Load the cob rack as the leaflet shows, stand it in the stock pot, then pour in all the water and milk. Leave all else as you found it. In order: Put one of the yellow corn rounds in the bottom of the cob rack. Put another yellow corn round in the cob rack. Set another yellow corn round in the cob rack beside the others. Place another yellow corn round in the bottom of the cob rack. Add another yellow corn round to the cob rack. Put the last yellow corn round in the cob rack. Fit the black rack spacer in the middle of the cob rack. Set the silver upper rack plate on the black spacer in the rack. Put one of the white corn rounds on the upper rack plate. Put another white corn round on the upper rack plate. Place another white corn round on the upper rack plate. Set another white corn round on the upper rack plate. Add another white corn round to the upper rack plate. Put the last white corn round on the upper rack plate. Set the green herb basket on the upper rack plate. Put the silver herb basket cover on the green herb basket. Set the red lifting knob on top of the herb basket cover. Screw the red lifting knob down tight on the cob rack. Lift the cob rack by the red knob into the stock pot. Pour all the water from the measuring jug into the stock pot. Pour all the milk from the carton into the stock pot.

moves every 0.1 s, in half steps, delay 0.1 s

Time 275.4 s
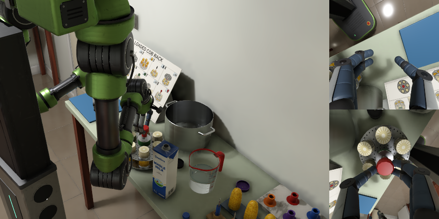C536 R485724531500600499453499411031t500476645i512525646m488524647e464691434 L431729576500600500489500599047t500533645i512468646m488468647e366689506

R499500498500590500500t500515495m500485496
R500500500499592498500
R499500498499592498500
R499500498499592498500
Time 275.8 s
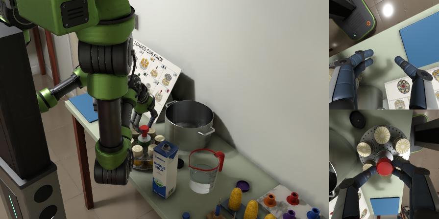C536 R485724531499600499417499445031t500476645i512525646m488523646e465692438 L431729576500600500489500599047t500533645i512468646m488468647e366689506

R499500498499592498500
R500500500499592498500
R499500498499588498500t500512497i500490498m500489497
R499500498500564500500t500504499i500497499m500496499
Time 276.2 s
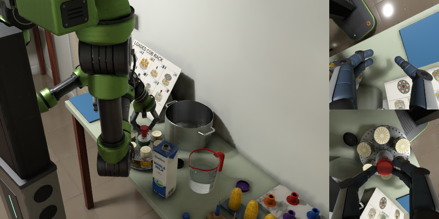C536 R485724531500600499400500494031t500476645i512525646m488523646e466692446 L431729576500600500489500599047t500533645i512468646m488468647e366689506

R497500499500528500500t500499500i500501500m500501500
R497498499500464500500t500498500i500502500m500502500
R497498497500408500500t500502500i500498500m500498500
R499498496500368500500t500511497i500491498m500491498
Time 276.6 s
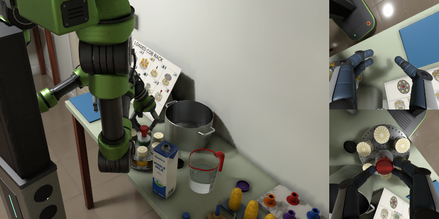C536 R485724531500600499400500502035t500473645i512527647m488524647e466692450 L431729576500600500489500599047t500533645i512468646m488468647e366689506

R499498498500362500500t500519494i500484496m500485496
R501498497502400499500t500523491i500482494m500483494
Rt500520493i500483495m500485495
R500498500t500517494m500489496
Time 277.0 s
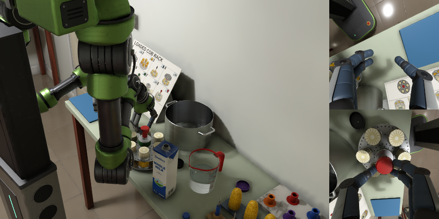C536 R485724531500600499422499437029t500477644i512526646m488520646e465692439 L431729576500600500489500599047t500533645i512468646m488468647e366689506

R498498501502502499500t500515495i500484496m500490497
R498498501502532499500t500514496i500485496m500491497
R500498500500562500500m500492497
R500500500500586500500t500513496i500486496
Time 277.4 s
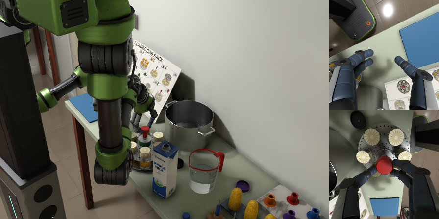C536 R485724531500600499418500442030t500476645i512526646m488520646e465692438 L431729576500600500489500599047t500533645i512468646m488468647e366689506

R500500500500596500500m500493498
R499498498499598498500t500512496m500497499
R499498496499594498500t500510497i500488497m500497499
R499498496499568498500t500508498i500489497m500499500
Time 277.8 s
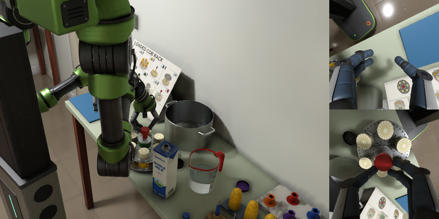C536 R485724532500600500400500493024t500478644i512525646m488514644e466692446 L431729576500600500489500599047t500533645i512468646m488468647e366689506

R497498497t500506499i500491498m500500501
hold
Rt500502500i500496499m500503501
Rt500502500i500497500m500503501
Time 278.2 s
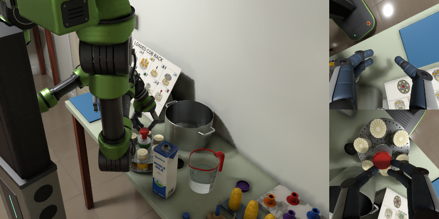C536 R485724532500600500401500516023t500478645i512523646m488514645e466692451 L431729576500600500489500599047t500533645i512468646m488468647e366689506

Rt500501500i500498500
Rt500501500i500499500m500499500
Rt500500499i500501500
Rt500499500i500502500m500500499
Rt500497500i500503500m500503500
Rt500496500i500505500m500505500
Rt500490500i500508500m500514501
Rt500490500i500506500m500513501
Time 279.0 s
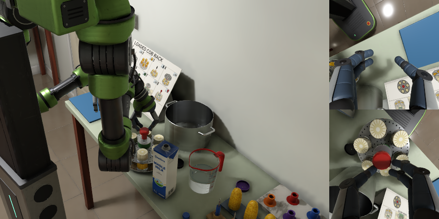C536 R485724531500600499401500516030t500475645i512526646m488517645e466692451 L431729576500600500489500599047t500533645i512468646m488468647e366689506

Rt500495500m500510501
Rm500506501
R499500496
R501504489500496500500
